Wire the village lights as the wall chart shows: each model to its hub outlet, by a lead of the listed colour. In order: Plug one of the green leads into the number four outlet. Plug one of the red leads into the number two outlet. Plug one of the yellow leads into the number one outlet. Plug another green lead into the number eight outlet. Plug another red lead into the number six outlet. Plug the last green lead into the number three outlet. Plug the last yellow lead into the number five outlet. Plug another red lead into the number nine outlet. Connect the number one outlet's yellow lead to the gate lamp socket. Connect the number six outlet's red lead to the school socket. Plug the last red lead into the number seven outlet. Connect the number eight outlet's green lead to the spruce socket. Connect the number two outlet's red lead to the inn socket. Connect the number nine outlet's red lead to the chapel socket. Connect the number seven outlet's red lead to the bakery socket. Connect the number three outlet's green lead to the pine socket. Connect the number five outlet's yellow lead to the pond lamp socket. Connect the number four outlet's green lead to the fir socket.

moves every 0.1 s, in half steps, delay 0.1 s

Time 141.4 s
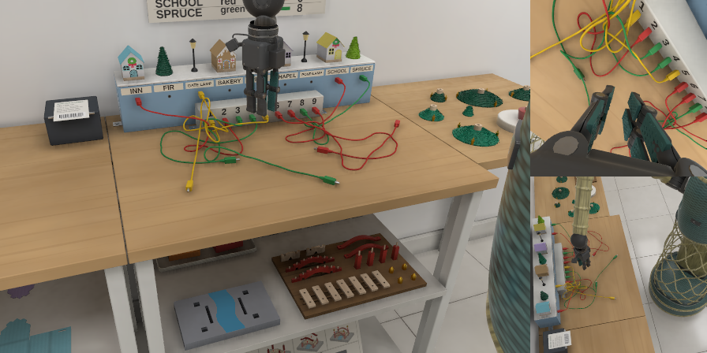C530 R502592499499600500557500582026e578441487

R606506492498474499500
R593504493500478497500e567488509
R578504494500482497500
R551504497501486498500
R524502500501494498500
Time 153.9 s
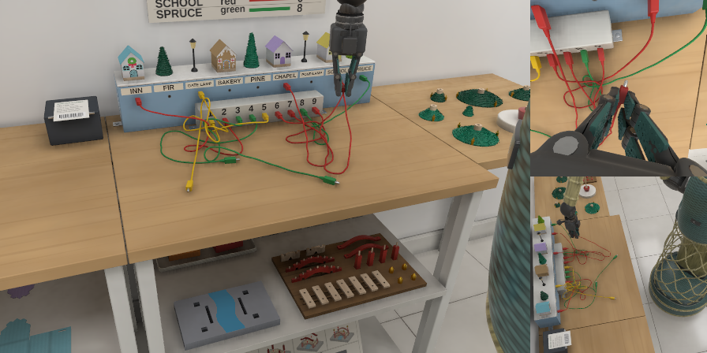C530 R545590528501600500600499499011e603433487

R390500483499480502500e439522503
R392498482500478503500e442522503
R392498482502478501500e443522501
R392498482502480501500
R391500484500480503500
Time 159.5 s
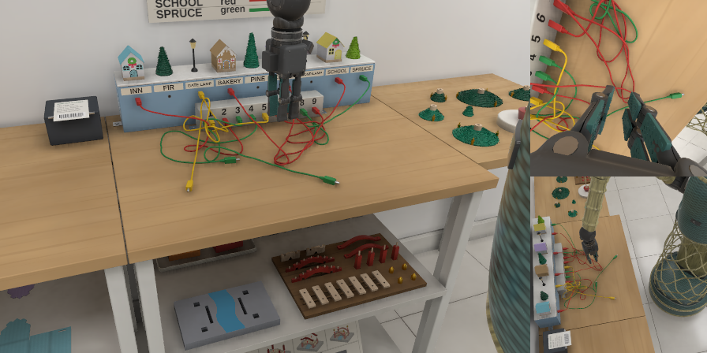C530 R512591489499600500547500412026e554424457

R556506425498582499500
R555506429498580499500
R553508432500574497500
R543506443500560497500
R532504459498546499500
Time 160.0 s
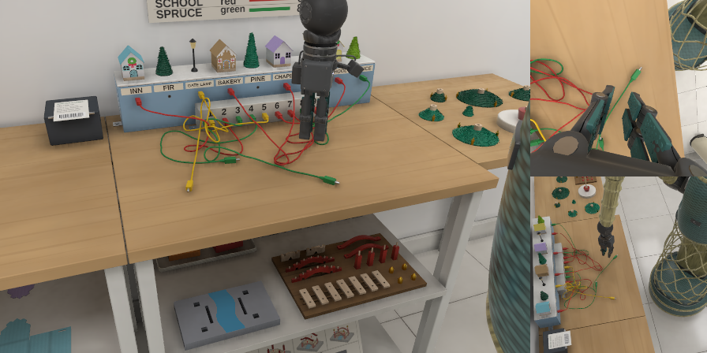C530 R528593469499600500474500403026e548419444

R518502478500524500500
R506500495500508500500
hold
hold
hold
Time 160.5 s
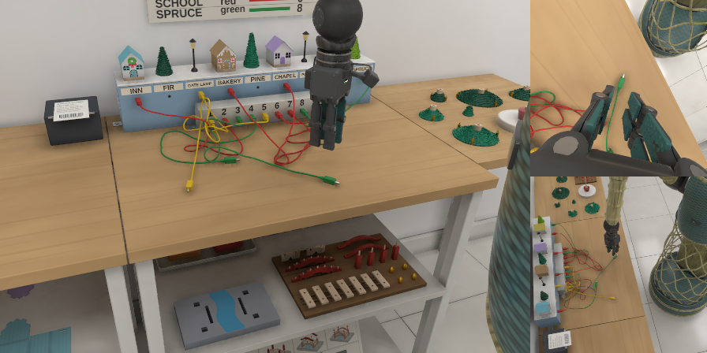C530 R532594464500600500453500412026e547418442

hold
R498518499
R498538499500502500500
R497556500500504500500
R498564503500504500500
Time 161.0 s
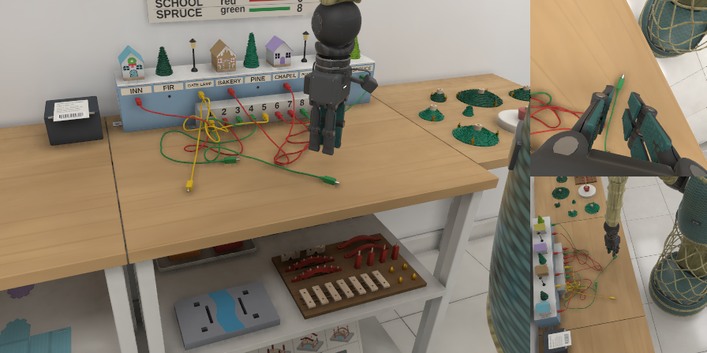C530 R532598463500600500453500412026e545422445

R499562502500504500500
R501552498
R500540500
R500530500
R498516499
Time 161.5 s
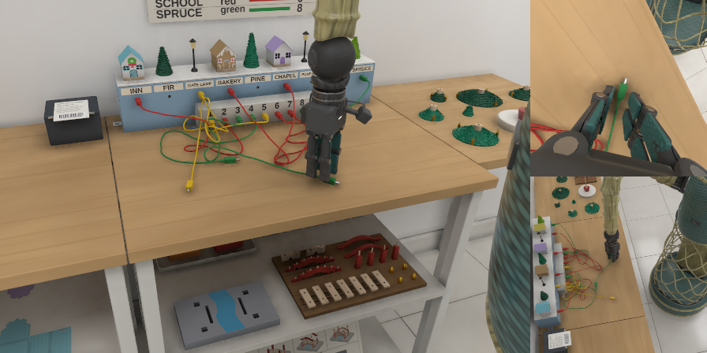C530 R532613464500600500451500413026e540435456

hold
hold
R501498498
R501500498500500500474
hold
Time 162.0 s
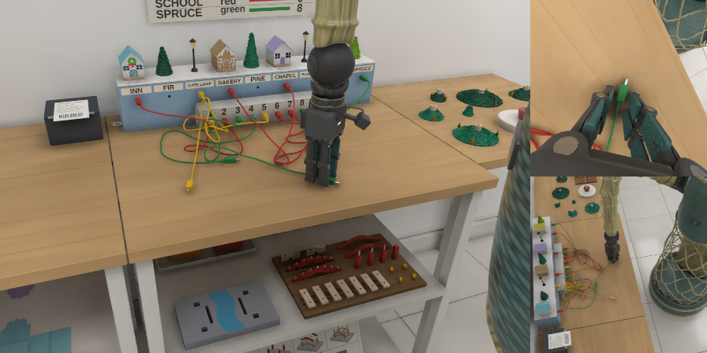C530 R532615464500600500451500413026e539437458

hold
hold
R500496500
R499480502500496500500
R498462503500488500500
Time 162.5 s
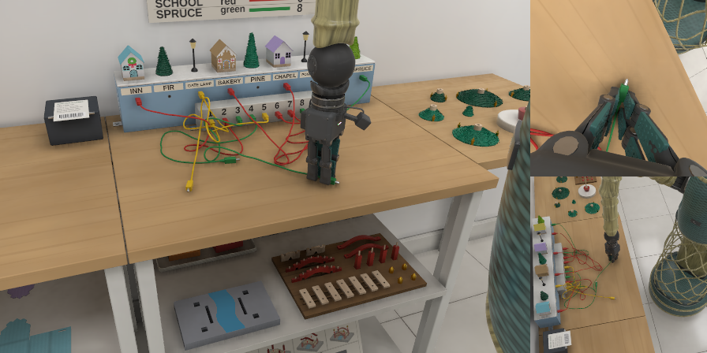C530 R532615464500600500451500413011e539437458

R496448509500468500500
R491444523500450500500e525454471
R483448542500434500500e530462485
R474456560500422500500e535472503
R471466572500418500500e537488521
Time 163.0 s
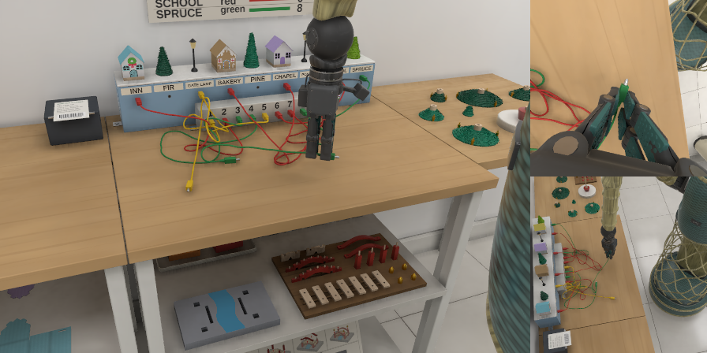C530 R529602469499600500485500401011e545426452

R467478577500416500500e538502537
R465486580500416500500e541512549
R464488582500418500500e545516557
R466486582500418500500e549520562
R466486582502416501500e554526565
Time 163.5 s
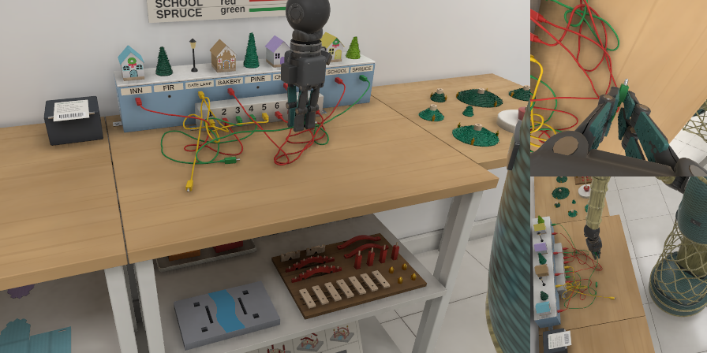C530 R520596490500600499559499419011e557426462

R466488582502416501500
R466488582500418500500
R465488580500418500500
R464490578499418502500e559552569
R469498571499426502500e552556564
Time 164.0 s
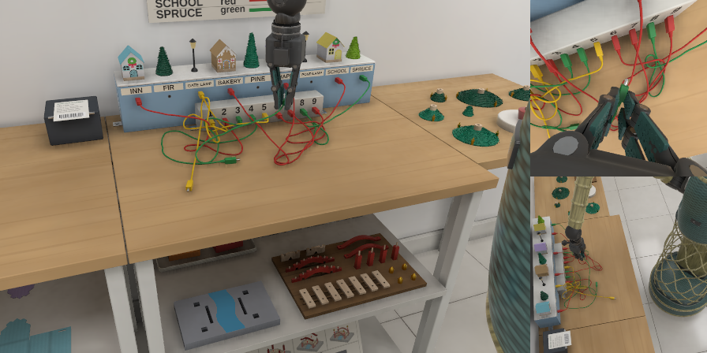C530 R511592512501600500599499485011e572436480

R475504563500436503500e536554550
R477508553502456501500e519546536
R479512544502474501500
R482514536502488501500
R486516530
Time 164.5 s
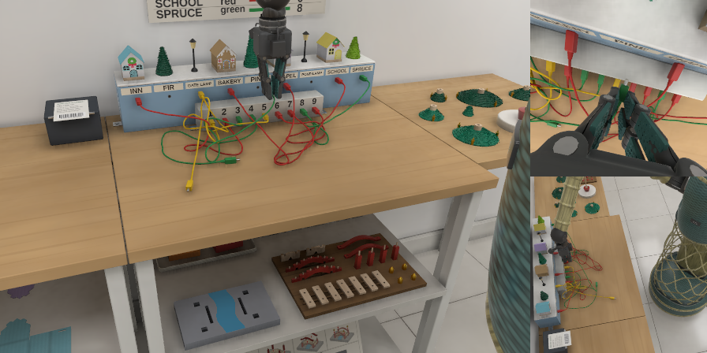C530 R504593529500600500594500535011e580449493

R491508516
R498502503
hold
R498498496
hold
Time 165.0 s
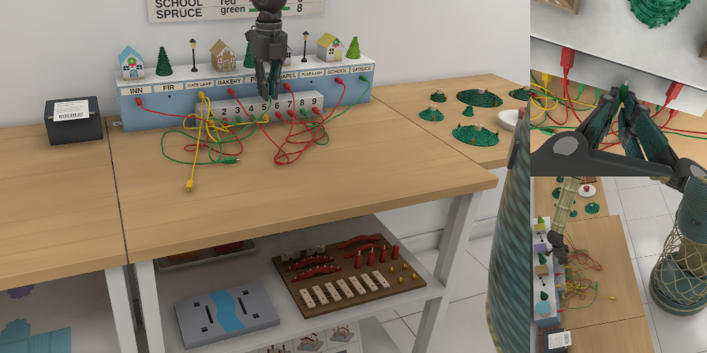C530 R502596533500600500593500537011e579453495

hold
hold
R491496509
R483494517
R483496520
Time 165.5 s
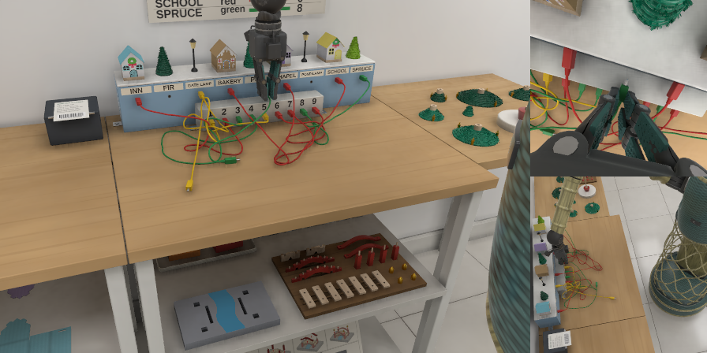C530 R501596534500600500593500537011e578453495

R490500517
R492498519
R491498523
R490500520
R494500513
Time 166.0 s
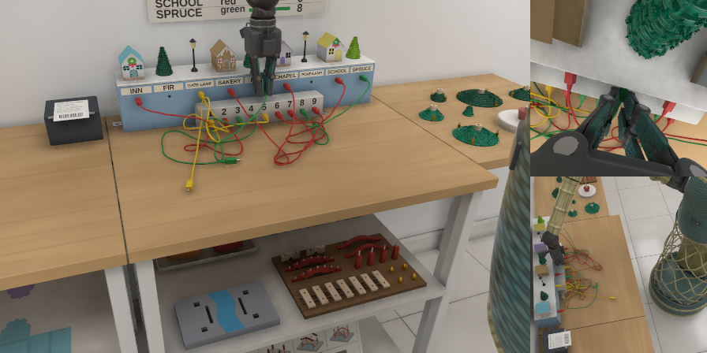C530 R498595538501600499593500536011e577457496

R497500500
R501500496
hold
hold
R499500494498500499515
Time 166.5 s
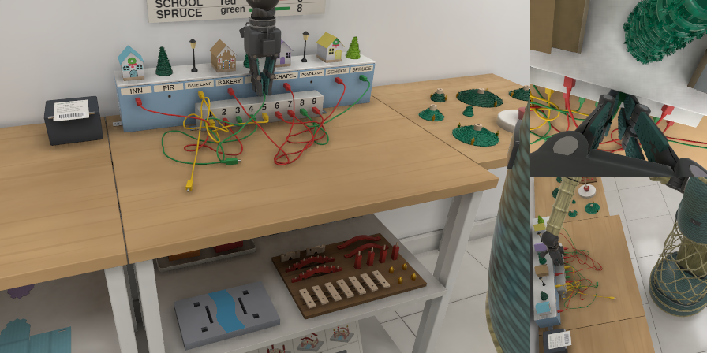C530 R498595539500600500593500536011e576456496

hold
hold
R501498498
R504496498
R505482479
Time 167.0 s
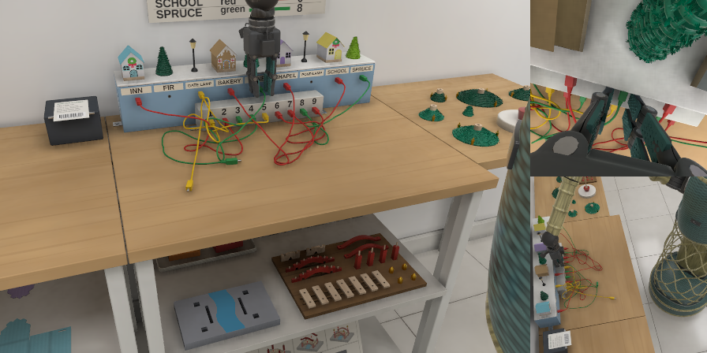C530 R498595539500600500593500536026e576456496

R505468459500498500500e516466487
R500466448502484501500e518468488
R494476447500468500500
R483486441498448499500
R474494433498432499500
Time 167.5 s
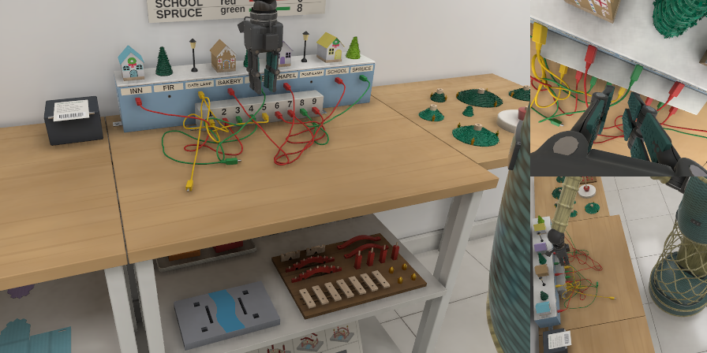C530 R498589529500600500588500547026e580450493

R467500425500422500500e500504503
R465502421500418500500e495512507
R462504422498416499500
R460506422497416500500
R460508422497416500500e482520504
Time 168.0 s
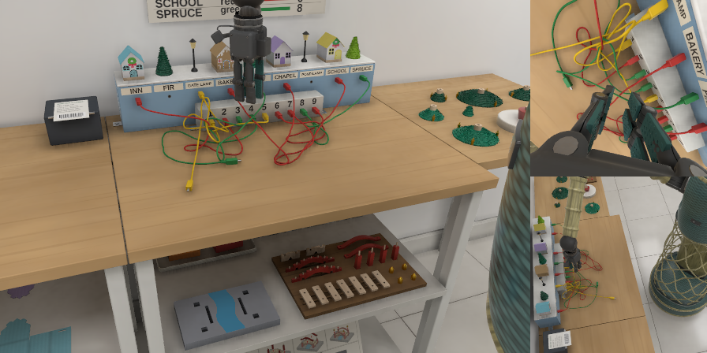C530 R490589509500600501535499594026e578451493

R461506421499416502500e480520503
R461504421499416502500e476518500
R461504421500416500500e471520499
R461506421498416499500
R461508423497416500500
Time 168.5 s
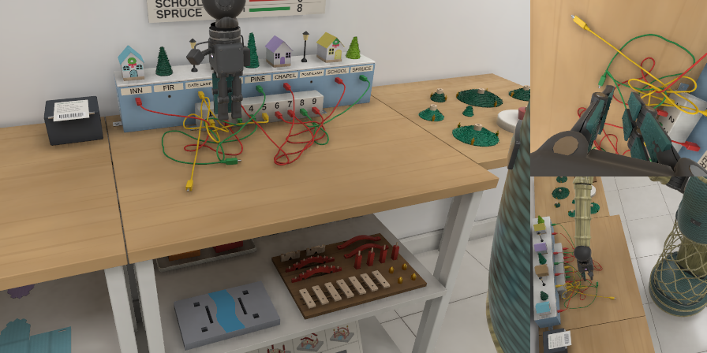C530 R479591488500600501457499590026e571455493

R461506423497416500500e465522494
R461506423500416500500e463522493
R463506424500418500500e461522492
R465506428497424500500e463520491
R473504441497438500500e470516491
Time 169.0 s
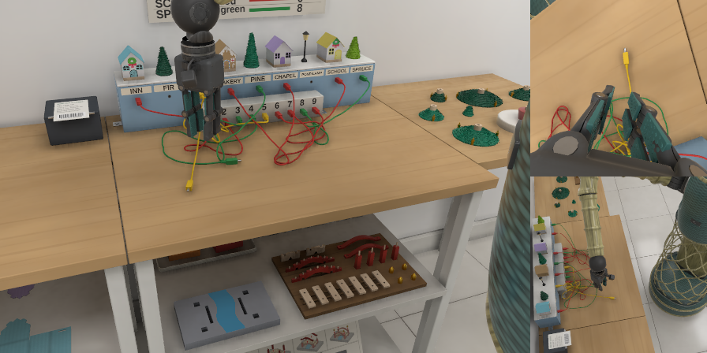C530 R469593467501600501406500533026e561461491

R480504459499454502500e477514494
R489502477499476502500e490508497
R496500492e497504500
R498498499500500500500
hold
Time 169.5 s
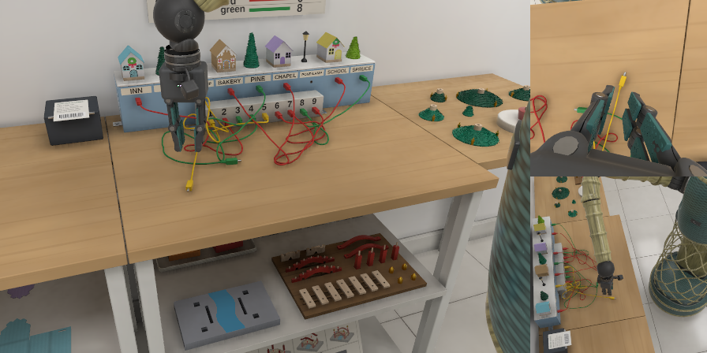C530 R464594457500600500400500498026e555463489

R501502498
R501518498
R500536497
R498554499
R498564496e476536500
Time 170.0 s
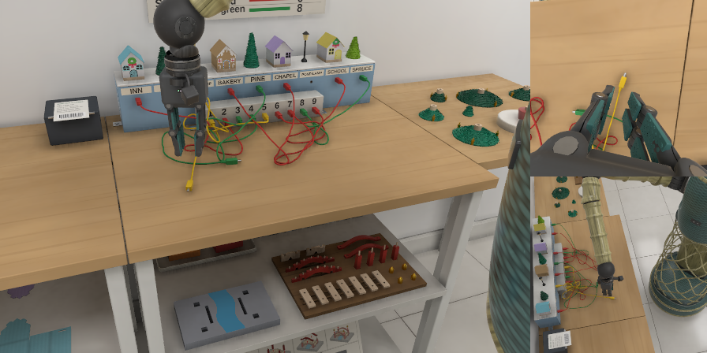C530 R464598457500600500400500498026e553465489

R498562496e477538501
R500554497
R501540498
R501530498
R500516497
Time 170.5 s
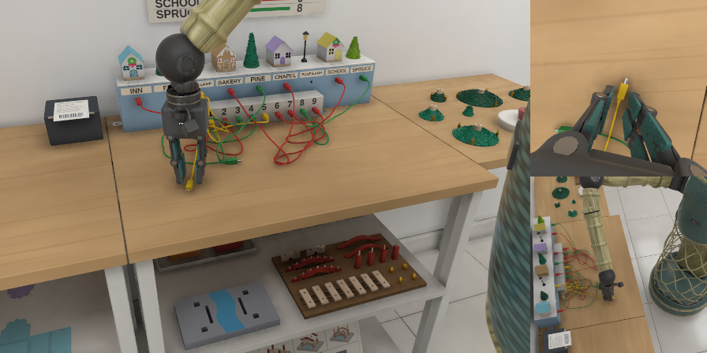C530 R464613456500600500400500498026e547474488

hold
R498500499
hold
R498500499500500500474
hold
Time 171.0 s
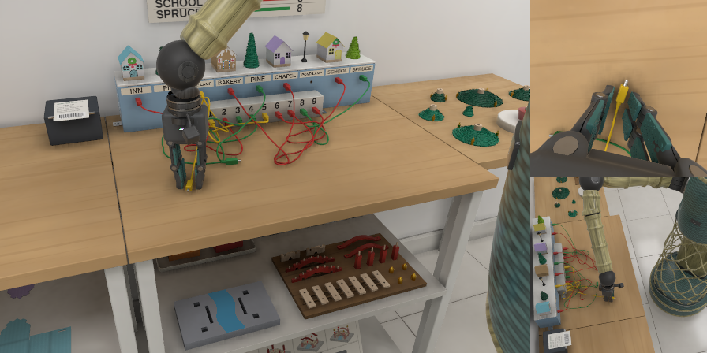C530 R464615456500600500400500498026e546475488

hold
hold
R501494498
R502476501500506500500
R507454507500514500500e524472505
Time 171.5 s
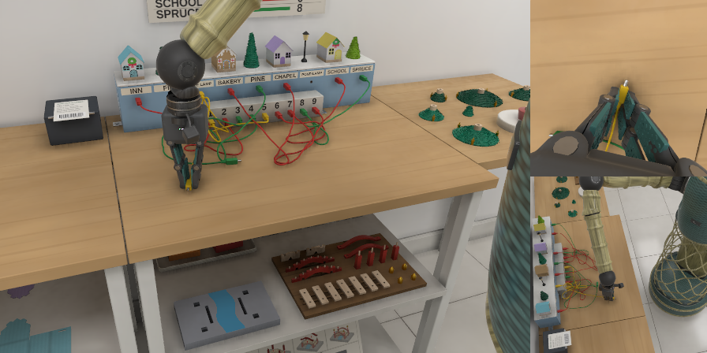C530 R464614456500600500400500499011e546475488

R519438518500532500500e540458509
R531434532500552500500e551452512
R550446550500564500500e563452515
R566466566501570498500e571460521
R571480575501572498500e573470522
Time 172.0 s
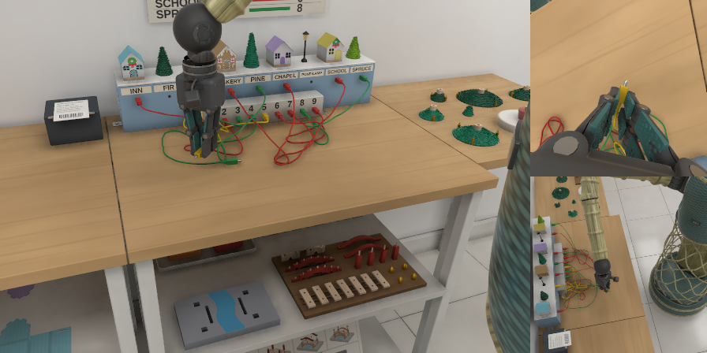C530 R472600465499600500409499540011e558463491

R574488579501572498500
R576490579501574498500
R575490578501574498500e570478515
R575490578500572500500e573482515
R576490579501572498500e571480511
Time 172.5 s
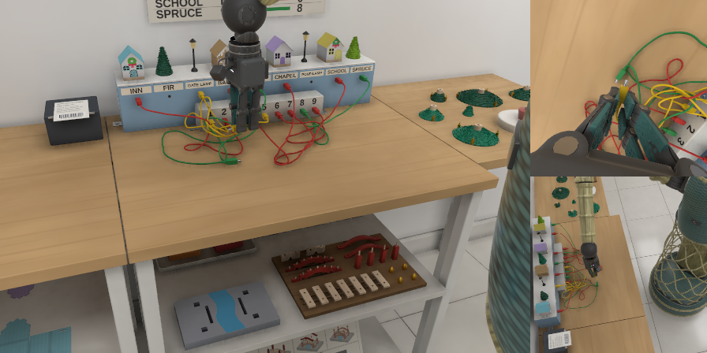C530 R492596487500600500455500589011e578456496

R576490579501572498500e566480508
R575490578501572498500e561482504
R573488577501574498500e558482502
R573488577501574498500e554484499
R574490579501572498500e550484499
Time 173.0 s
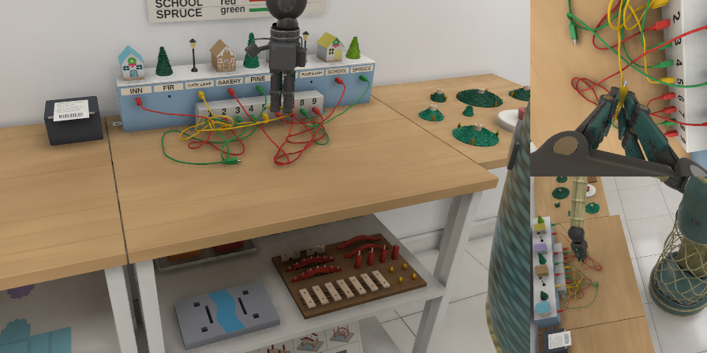C530 R513593509499600500523501597011e597452499

R574490579501572498500e547488499
R572488578501572498500e542486496
R571490575501572498500e536488494
R564496575502568497500e527494497
R553502574502560497500e513500502
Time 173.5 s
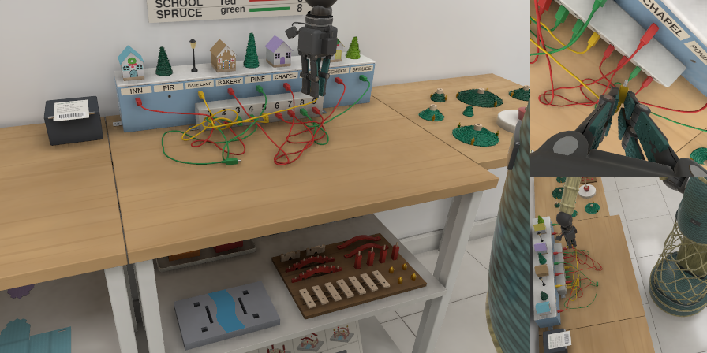C530 R532591531499600500579501561011e611448498

R533508568501542498500
R517514556501524498500
R503518544501512498500
R495516531
R496508517
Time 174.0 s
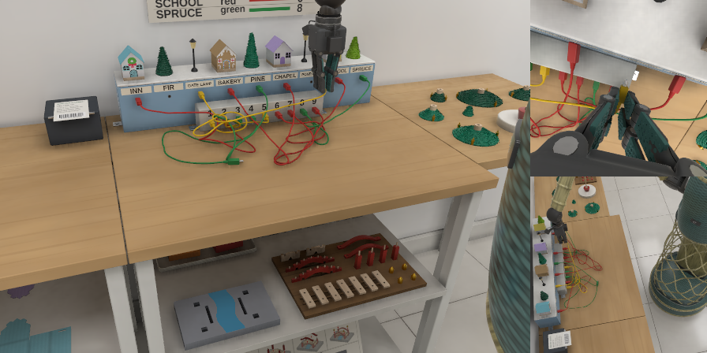C530 R538594546501600500593500536011e612452501

hold
R497498498
hold
hold
hold
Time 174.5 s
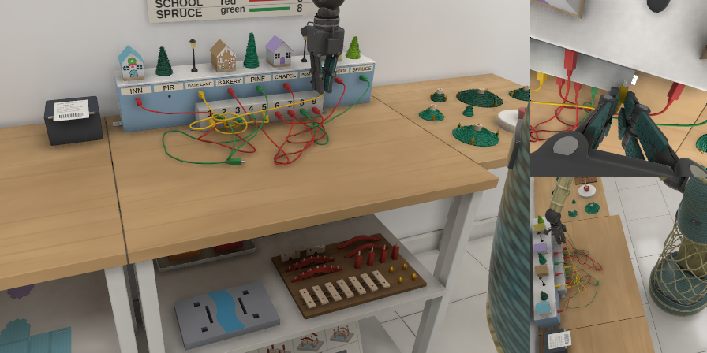C530 R538595548500600500593500536011e611454501

R501498498502498501500
R496502502515498506500
R492504504525500510500
R491500506520500507500
R494496508508500503500e493494495
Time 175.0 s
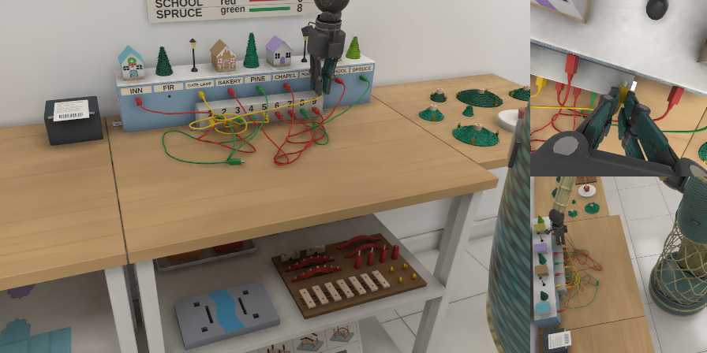C530 R537596549496599511593500537011e608450499

R497498515e505510506
R494502518e504514508
R490502520e498512506
R489498519e498512506
R491494516e499506504
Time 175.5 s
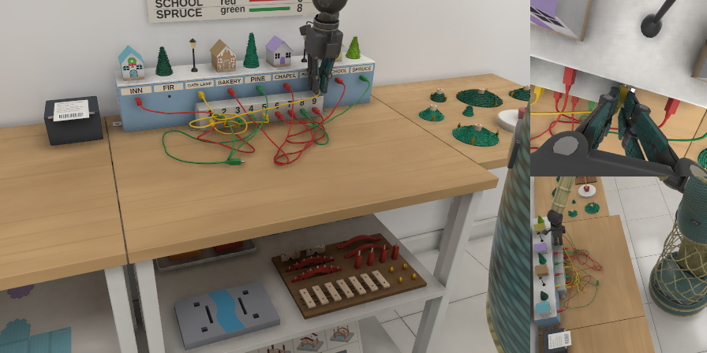C530 R535597552495599511593500537011e607451500

Re498498499
R495494507
R496494502506500502500
R497494500
hold
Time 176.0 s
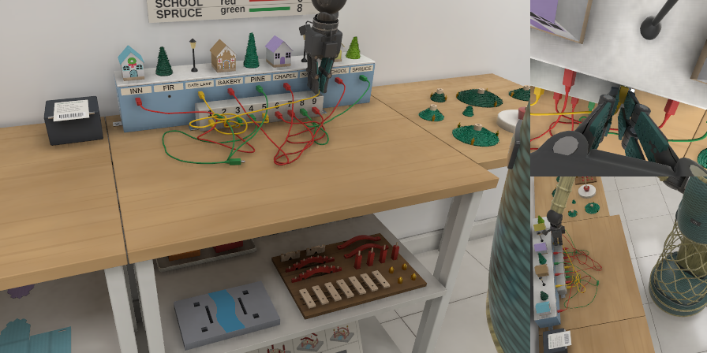C530 R535597553496599512593500537011e606451500

hold
R493494510492500497500
R491494516485500494500
R491496516488498496500
hold
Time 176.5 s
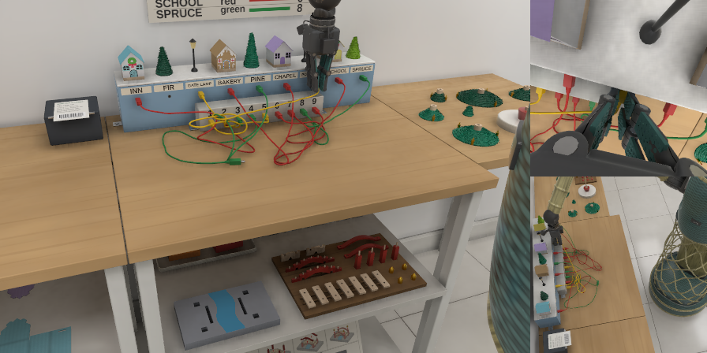C530 R535596554499600504593500536011e608455502

hold
hold
R497500500
R499500494
hold
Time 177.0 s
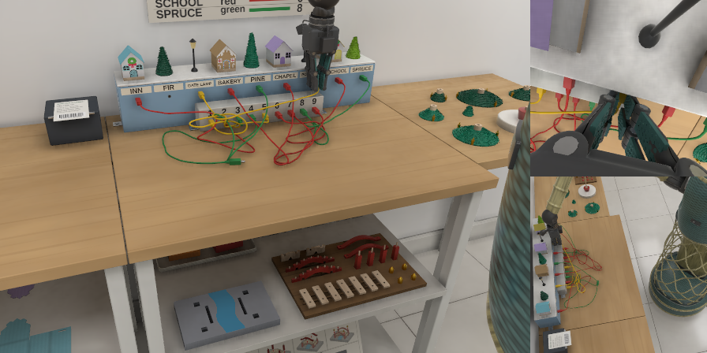C530 R535596554499600503593500537011e608456502

R499500494
hold
hold
R499500494499500502511
hold
hold
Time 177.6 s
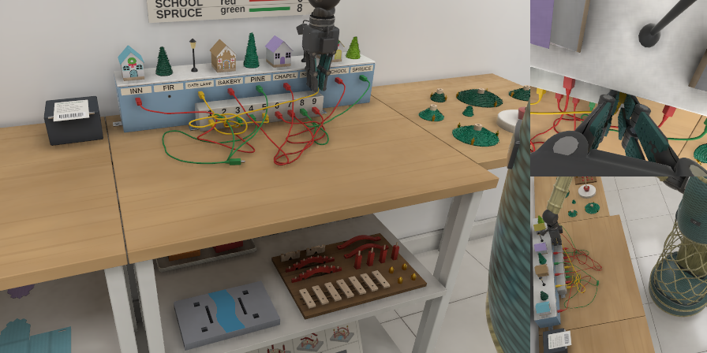C530 R535596553498600504593500536016e608455502

hold
R502484497e513496499
R506462492e520482492
R506448477501506498500e516462482
R503448458501518498500e503448472
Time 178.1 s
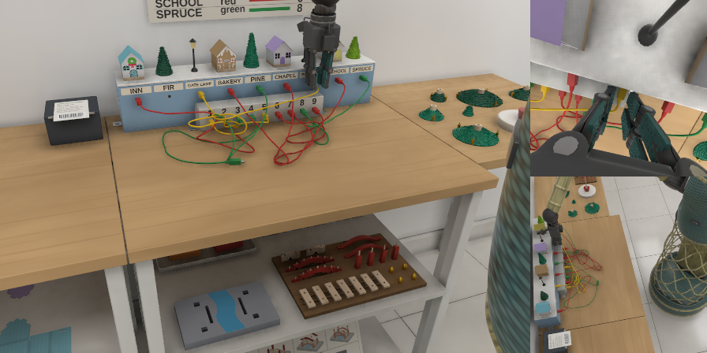C530 R535593553498600504593501536022e611454501

R484462440501534498500
R459480427501548498500
R438496422503556500500
R428504422503558500500e390464454
R427508423503558500500
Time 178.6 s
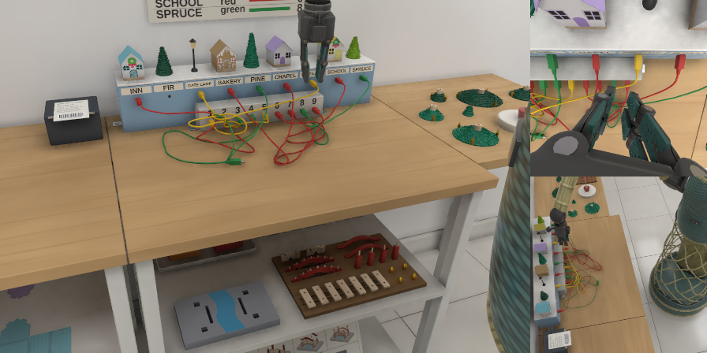C530 R528585537500600506600500503022e598438491

R431510428502558501500
R431510428500558500500
R425508427501558498500e392490438
R424506424503558500500e394494435
R426508425503558500500e401496432
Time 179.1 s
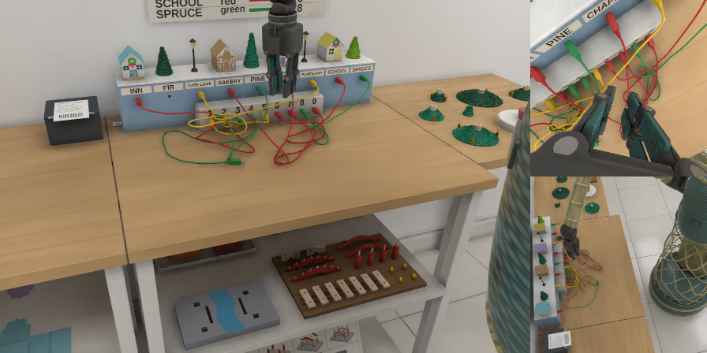C530 R508588517504600506587500450022e566433475

R427508426501558498500
R427510426501558498500
R427510426502558501500
R427508426502556501500e425512432
R431508428501556498500e432516434
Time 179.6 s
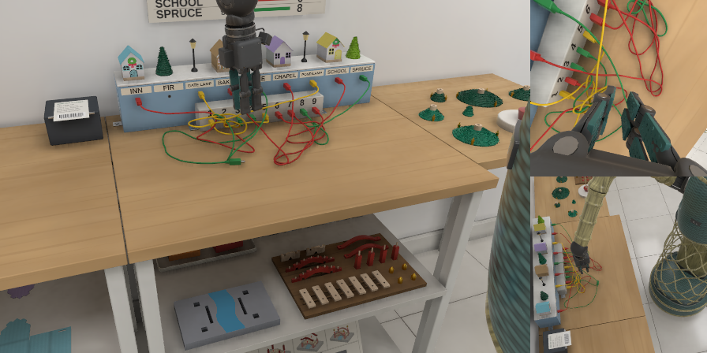C530 R488591496508600505548500412022e540433455

R433508432500554497500e436518435
R440510440500548500500e446518445
R448506448500540500500e459514454
R468504465500526500500
R486500485
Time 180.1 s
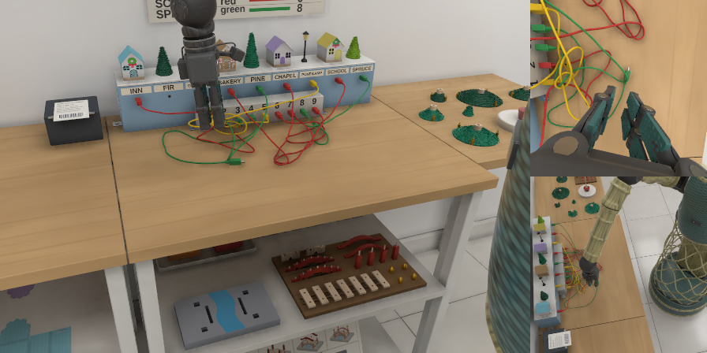C530 R471593479510599500502500400022e524438438

R497500498500502500500
hold
hold
R501516498500500500494
R503536500
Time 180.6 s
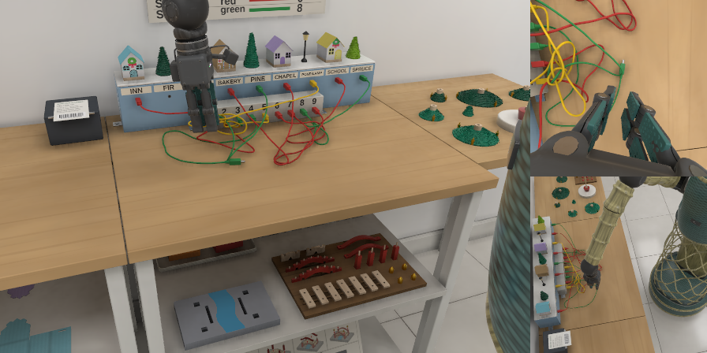C530 R469594477511599500498500400022e522439436

R502556501
R500564503
R500562500e482544522
R501554498e486538520
R501542498e486532512
